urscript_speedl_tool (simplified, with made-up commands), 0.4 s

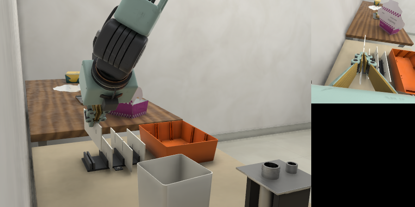R -176 242 868, -31 65 70, 91 1 40, 1. Camera 396, 0 22 98, 100 -1 0

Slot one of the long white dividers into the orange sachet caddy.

speedl(in_tool([0.028, 0.190, -0.022, 0.00, 0.00, 0.00]), a=5)
rq_move(255)
